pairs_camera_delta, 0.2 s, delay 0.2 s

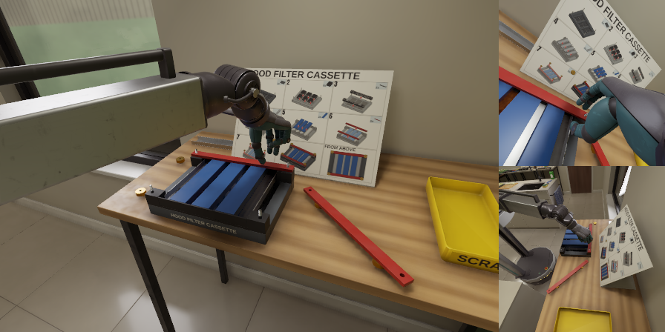R 45 -29 668, 10 84 53, 55 -49 68, 34, tips 15 23 122, 23 72 123, 6 72 123, -8 32 79, -18 32 71. Base. Camera 425, -6 -86 -50

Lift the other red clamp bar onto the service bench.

position x=-46 y=-15 z=+48 rotation rx=-0.5 ry=-8.1 rz=-3.8 grip=+1 thumb thumb_x=+0 thumb_y=+0 thumb_z=+0 index index_x=+0 index_y=+0 index_z=+0 middle middle_x=+0 middle_y=+0 middle_z=+0 ring ring_x=+0 ring_y=+0 ring_z=-1 little little_x=+0 little_y=+0 little_z=+0 | base forward=+0 left=+0 turn_left=+0.0
